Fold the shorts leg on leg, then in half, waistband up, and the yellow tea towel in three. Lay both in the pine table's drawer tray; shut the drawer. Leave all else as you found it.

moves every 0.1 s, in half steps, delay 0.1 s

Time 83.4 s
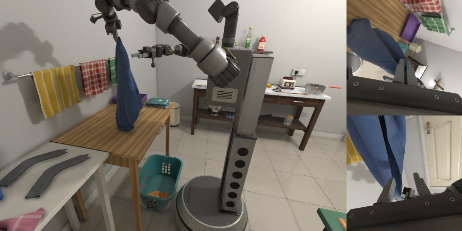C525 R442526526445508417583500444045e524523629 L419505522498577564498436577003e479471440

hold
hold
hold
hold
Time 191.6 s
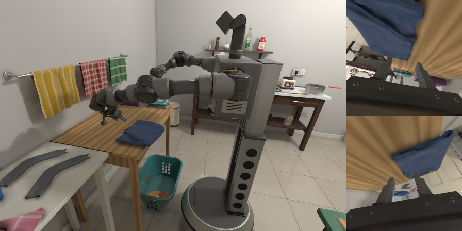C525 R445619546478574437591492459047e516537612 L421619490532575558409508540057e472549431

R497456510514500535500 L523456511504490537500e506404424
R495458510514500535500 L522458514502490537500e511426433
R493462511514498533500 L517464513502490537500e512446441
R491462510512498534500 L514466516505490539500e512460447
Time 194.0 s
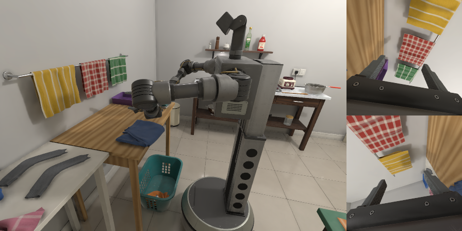C525 R434590557408501462505600492091e532557625 L429590505415508552492400502090e472553413

R489492504510500528500 L501488504505492534500e521598535
R492494503508500523500 L503490501505492526500e525594511
L501492497503494516500e517558500
Le508526499
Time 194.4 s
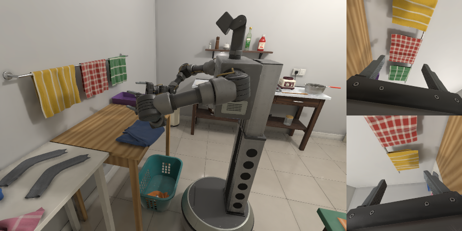C525 R431588558409486462485599500091e530564622 L429589506412488547514401500090e476571421

L500498500
hold
hold
B500500502
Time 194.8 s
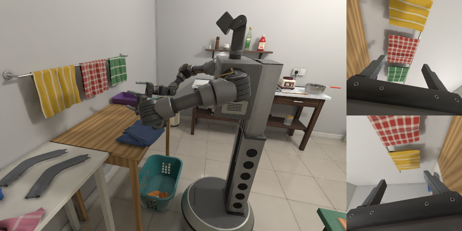C525 R431588558409484461483599501091e530564622 L429588505412485545517402500090e477574421

B500500507
B500500514
B500500522
R499500496 B500500530
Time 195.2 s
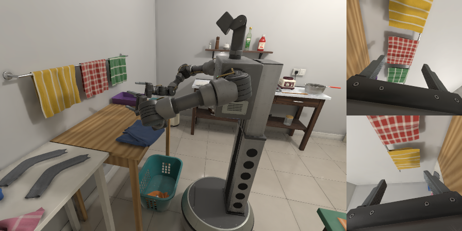C525 R431588556409485460483599500091e527564621 L429588504412484544517402500090e478574418

L499500496 B500500538
R499500496 B500500544
B500500550
R499498498500498500500 L501498497 B500500556
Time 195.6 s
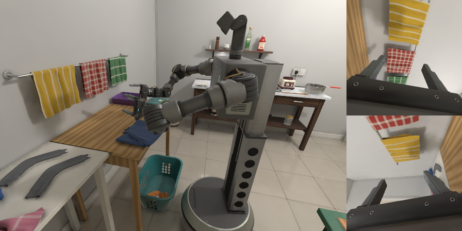C525 R423588537415485450483599499091e513565612 L428588485407484534517402502090e485574406

B500500562
R501500497 B500500566
R501500497 B500500572
B500500576
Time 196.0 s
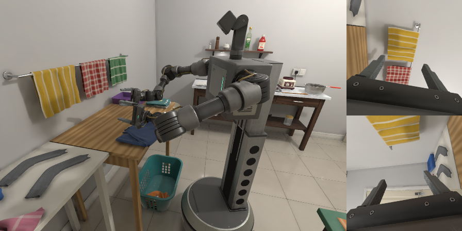C525 R416588505425485435484599495091e491564596 L430588455403484517517402505090e501574388

R501498497 L501500497 B499500579
B499500580
B500500584
B500500586
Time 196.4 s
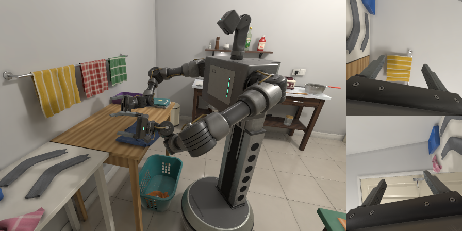C525 R416588463442485420485599492091e468564569 L441588417401484494515402508090e525574369

B500500586
B500500586
B500500585
B499500583
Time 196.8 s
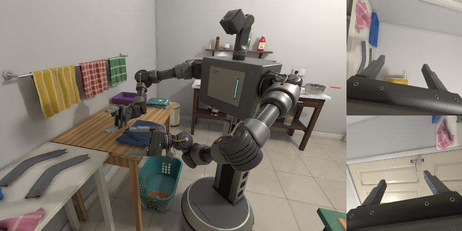C525 R426588419464485408488599488091e450564534 L462588381406484470512402512090e556574355

B500500581
B500500578
B500500575
B500500571
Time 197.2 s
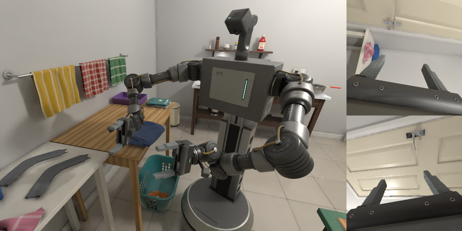C525 R447588380488485402491599486091e442564498 L491588352416484448509402515090e588574349

B500500566
B499500560
R499500503 B499500555
L499498503 B500500549
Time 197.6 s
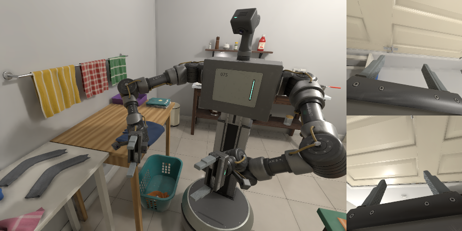C525 R468588355505485401494599484091e442564467 L516588335427484434507402516090e615574351

B500500543
R498500501 L498500501 B500500535
L498500501 B500500529
B500500521
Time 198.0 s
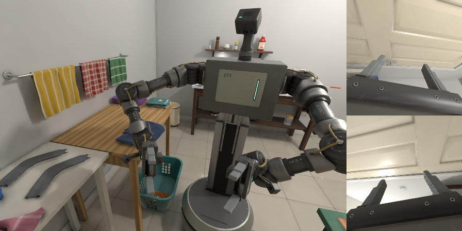C525 R488588338520485403496599484091e445565448 L539588326437484424504402517090e632574355

L498500501 B500500514
R497500503 L496500501
B507500501
B519500499
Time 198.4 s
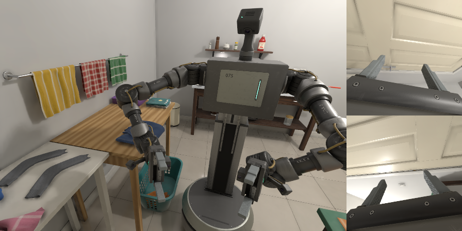C525 R494588334524485404497599483091e447564441 L546588323441484421503402517090e637574356

R501502496500502500500 B533500499
B546500498
B555500499
B560500499
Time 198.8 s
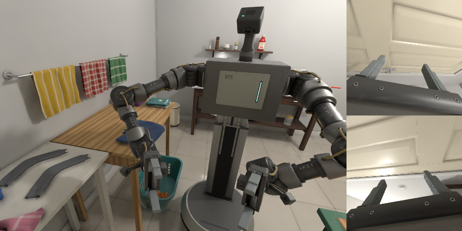C525 R491588322524484404496598483091e443565429 L542588312441484421503402517090e633574345

B562500499
B559500499
B554500499
B543500500
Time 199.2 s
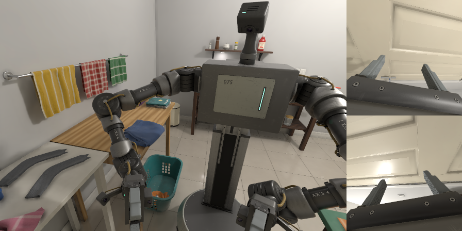C525 R482588298523484404497599483091e434565405 L533588287441484421503402517090e624574320

B530500500
B516500500
R503492509 B506500498
B502500494
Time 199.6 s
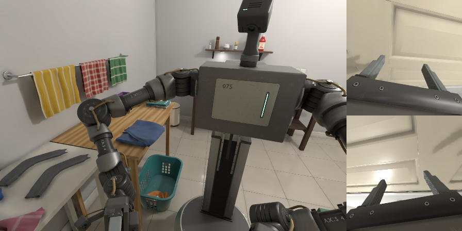C525 R477589284523485404497599484091e430565392 L528589273441485421503401517090e620574307

L501498504 B503500488
B506500480
R495504498 B509500473
L496500499 B511500466
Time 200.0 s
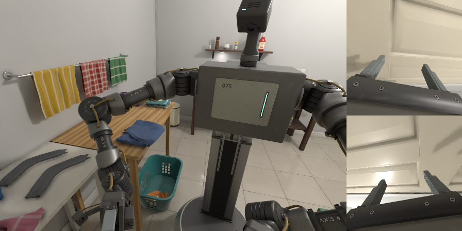C525 R472588287520484403496599483091e428565396 L523588275438484423504402517090e615575304

B513500459
B514499453
R499500503 B516499448
B518499443
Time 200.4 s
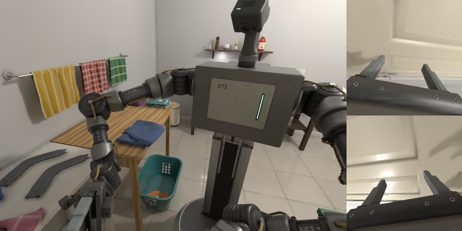C525 R453588295508484402494599484091e423565409 L502588277430484431506402516090e598575296

L498500501 B520499438
B521499433
L499500503500502500500 B523498428
R499500503 B524498425
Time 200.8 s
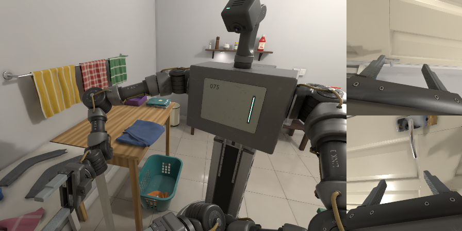C525 R427588313491485402491599485091e417565430 L472588286418484445509402515090e569575287

B525498421
B525498420
B526498418
R501498502 B527498415
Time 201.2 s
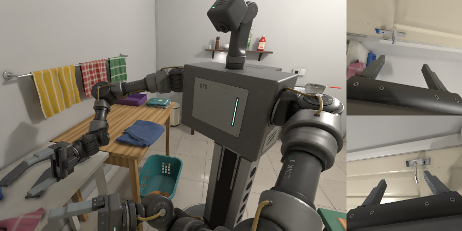C525 R399588341468485406488599488091e416565457 L436588305407484465512401512090e532574283

B527498414
B527497413
B527497415
B527497416
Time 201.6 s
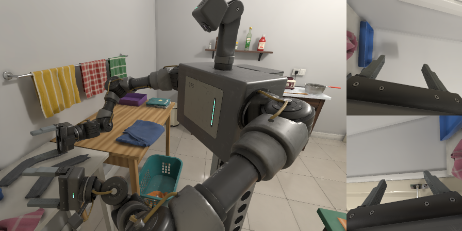C525 R378588374448485416486599491091e423565487 L407588330402484487514402509090e490574290

B527498419
B526498419
B526498419
B524498422
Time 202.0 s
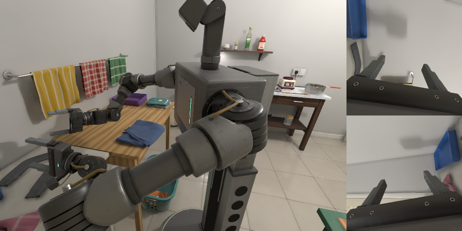C525 R365588416429484431484599495091e436565514 L381588366402484512516402506090e452574306

B524498425
B522498430
R501498497 B521498434
B519498439
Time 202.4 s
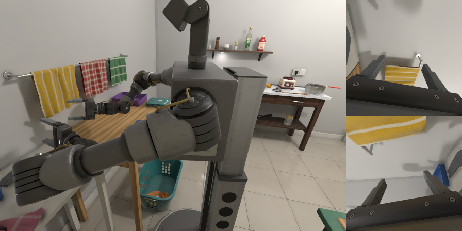C525 R362588456415484450483599498091e453565534 L367588404407484534517402502090e422574328

B518498445
B516498449
R499500498 B514498455
L501498497 B512499461
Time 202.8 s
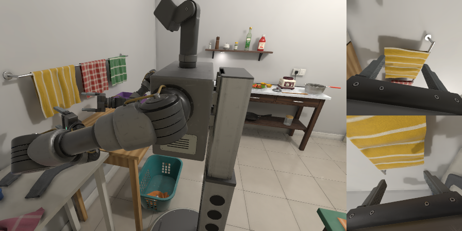C525 R367588490407484467483599502091e469565547 L361588438416484552517402498090e403574349

B510499468
R501498496 L501498496 B509499473
L499500496 B507499478
B504499486
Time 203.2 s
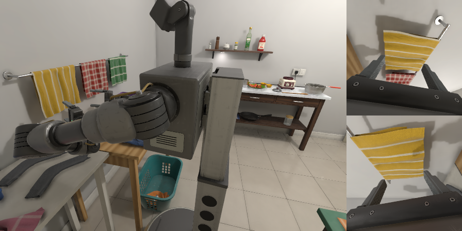C525 R372588506404484477483599504091e479565553 L361588455421484560517402497090e394574363

R499500498 L499500496500498500500 B501499493
hold
hold
hold
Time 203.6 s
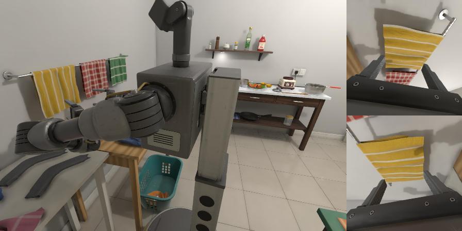C525 R373588509403484479483599504091e482565554 L361588459422484561517402496090e392575366

hold
R500500500
hold
hold
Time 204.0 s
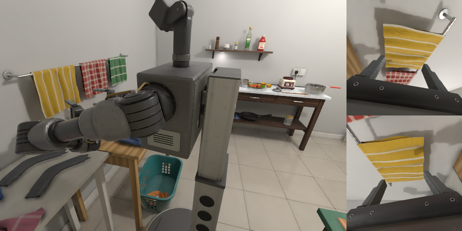C525 R373588510403484479483599504091e482565554 L361588459422485561517401496090e392575366

hold
hold
R493506504501500502504 L492506503501500502504 B500500500
R484514510501500504500 L483514506501500504500e505516496
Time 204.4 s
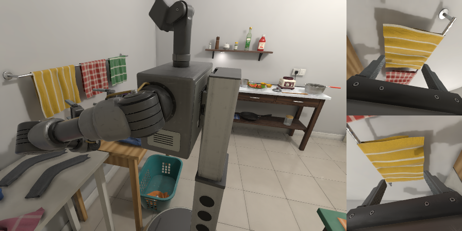C525 R373588510403484479483599504091e482565554 L361588459423484561517402496090e392575366

R472524516503500508500 L472524512503500508500e511532496
R460526520501500510500 L463528515501500510500e516544492
R454528520502500512500 L457528517502502512500e518544498
R452524521503500514500 L453526518502502512500e520542504
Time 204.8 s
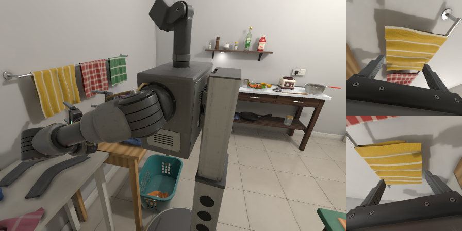C525 R367593513404479479478597505095e478570551 L355593462424479561523403495094e394580366

R451520517505500513500 L451520519504500511500e521538512
R448514516502502512500 L451516519504500511500
R446508514502502512500 L450508519502500512500
R446502514501502510500 L448502520502500512500
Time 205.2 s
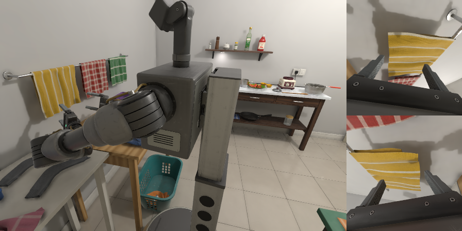C525 R356597516407471478469595507095e470579541 L345597465426471561531405493094e398588368

R443498511503500509500 L446498521503500509500
R441496507503500508500 L446498521503500508500
R440494504502500506500 L446496523
R444490504501502504500 L450494521499500503500
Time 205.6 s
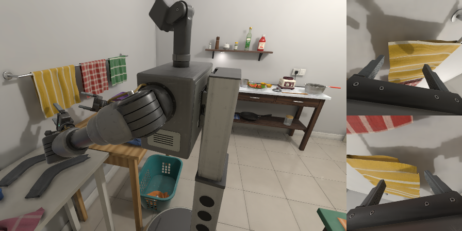C525 R345596518409465477463592508095e461587528 L334597469428465560537408491094e401590376

R453488505 L459490516501500502500
R468496505 L470490510
R484500503 L486494507
hold
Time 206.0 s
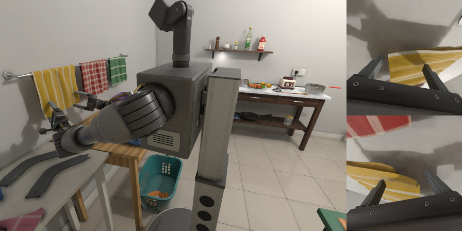C525 R336595518409464477462592509095e451592507 L326595472429464560538408491094e405591385

hold
hold
hold
hold
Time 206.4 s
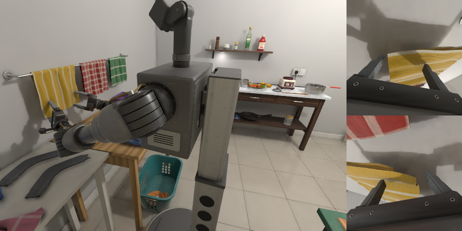C525 R336595519409464478462592509095e451592506 L326595473429464560538408491094e405590386

hold
L500500500
hold
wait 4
R502490499500500500460e505494520 L504492499500500500460
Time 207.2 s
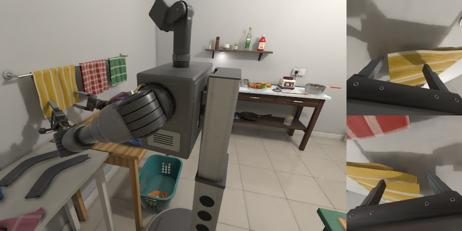C525 R336595519409464478462592509095e451592506 L326595473428464560538408491094e405591386

R504486499500500500460 L506486498500500500460
R506490500500500500460 L506486498500500500460
R504496499500500500460 L502494499500500500460
R502498499500500500465 L500498500500500500490
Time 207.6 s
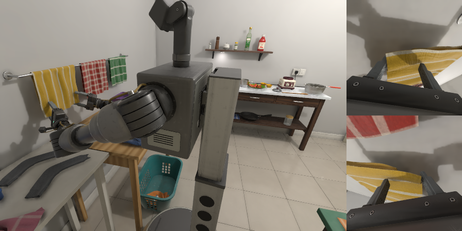C525 R337593519409465478462592509068e452591510 L327593472428465560538408491065e404589383

L500500500500500500482
hold
hold
hold
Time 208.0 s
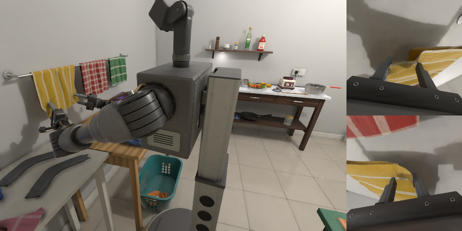C525 R337593519409465478462592509040e453590512 L327593472428465560538408491051e403589383

hold
hold
hold
hold
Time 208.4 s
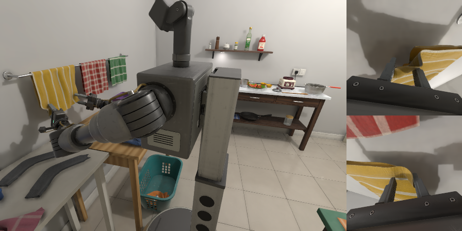C525 R337593519409465478462592509040e453590512 L327593472428465560538408491040e403589383

hold
hold
hold
hold
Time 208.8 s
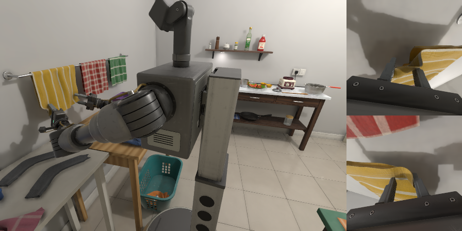C525 R337593519409465478462592509040e453590512 L327593472428465560538408491040e403589383

hold
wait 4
R492504501500500500460 L494514502500500500490
R492516501 L489526504500500500490
R495520498 L490524501500500500490
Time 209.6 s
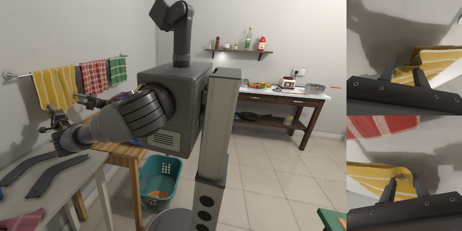C525 R336593519409464478462592509033e452590510 L326595473429465560538408491040e404590384

Re496502489 L496510499500500500490
L500500500500500500490
L502498499500500500474
hold
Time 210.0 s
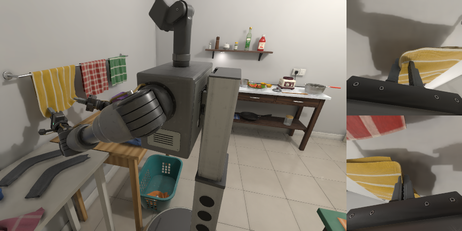C525 R336596519409465478462592509002e450591505 L325597473429464560538408491013e408592388

L500500500
hold
hold
hold
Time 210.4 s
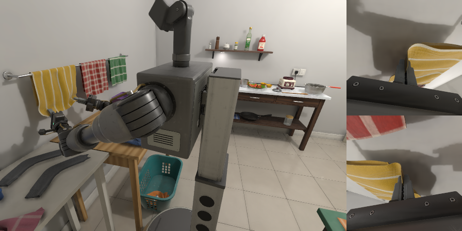C525 R336596519409465478462592509002e450591505 L325597473429464560538408491002e408592388

hold
hold
hold
hold
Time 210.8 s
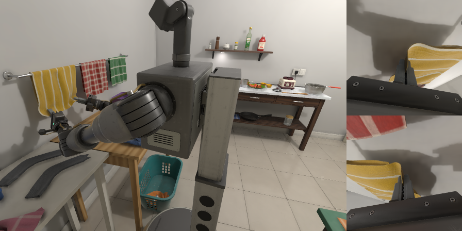C525 R336595519409465478462592509002e450591505 L325597473429464560538408491002e408592388

hold
hold
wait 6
Le491488499
hold
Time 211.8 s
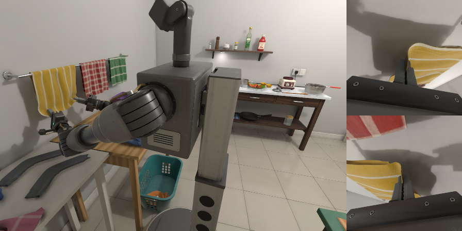C525 R336595519409465478462592509002e450591505 L325597473429464560538408491002e408592388

Le488480502
hold
Le488476502
hold
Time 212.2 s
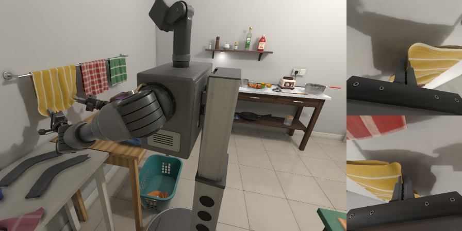C525 R336595519409465478462592509002e450592505 L325597473429464560538408491002e406589389

Re512500523
R500500500e519502538
Re522502541
Re519504531
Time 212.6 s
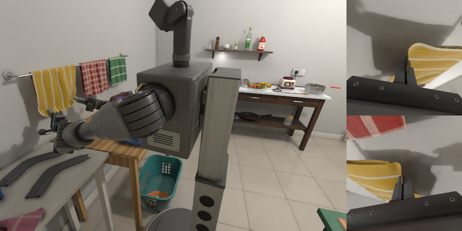C525 R336596519409465478462592509002e452592509 L325597473429464560538408491002e405587389

Re517504526
R504498499499500498500 L504500499499500498500
R518496496497500492500 L517496494497500492500
R536492494497500486500 L535490490495500487500
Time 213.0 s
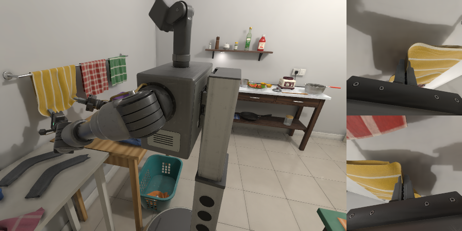C525 R336595519409465479463592509002e456593515 L326597473428465560537408491002e404586388

R560490490495498480500 L556484483495500480500e443428439
R573488485493498475500 L569480480493500475500
R576486482492498469500 L573478479492500469500
R573480479492498465500 L572476482492500465500
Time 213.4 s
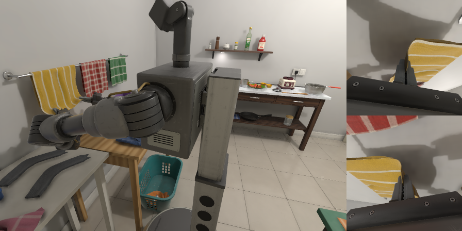C525 R348594517404478480477597505002e470587536 L337594470424479561523403495002e394574377

R567478479491498463500 L566476484492502465500e473438446
R559476482491498463500 L559476486491502463500e476444449
R554476484491498463500 L553476488491500463500
R548476486491498463500 L551476489491500463500
